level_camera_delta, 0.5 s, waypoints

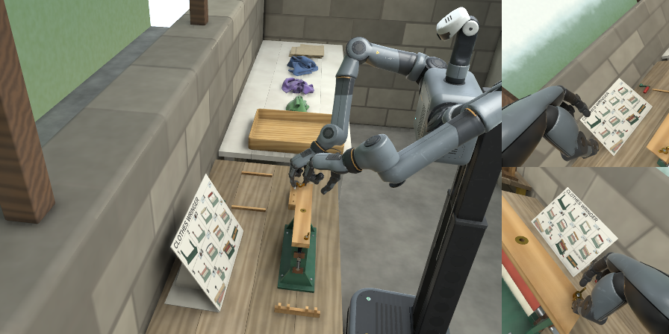R 207 985 1463, -5 100 -2, -98 -5 -18, 13, tips 22 27 123, 26 69 125, 6 44 75, -13 40 67. L 194 714 1051, -25 96 13, 85 28 -44, 26, tips 16 -18 124, 26 -75 125, 6 -44 75, -13 -40 67. Base. Camera 1225, 1 53 85, 100 -2 0

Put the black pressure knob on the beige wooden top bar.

R499487497500462499514t496489501i501506501m500500500r500500501 L500500499500500500499t500500500i500500500m500500500r500500500 B500500500
